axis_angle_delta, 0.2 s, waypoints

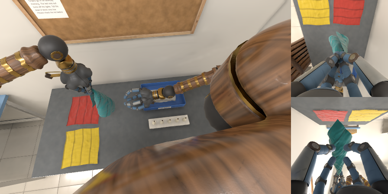R 451 -84 1078, 36 88 -31, -57 47 67, 40, tips 0 -30 179, 30 0 179, 0 30 178, -30 0 179. L 522 90 1269, 0 0 -100, 91 40 0, 2, tips 0 10 182, 9 0 183, 2 -11 184, -10 2 184. Base. Head -28 64. Camera 91 -30 1861, 38 -20 -90, -46 -89 0

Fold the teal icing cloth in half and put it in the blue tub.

right gripper: 4.0; thumb: 0.0 0.0 0.0; index: 0.0 0.0 0.0; middle: 0.0 0.1 0.1; ring: 0.0 0.0 0.0
left position: 0.0 -0.2 -0.1; rotation: 0.02 0.02 1.00 2.5; gripper: 0.0; thumb: 0.0 -2.8 -1.7; index: -3.9 0.0 -2.6; middle: -0.3 4.3 -2.7; ring: 4.2 -0.3 -2.6
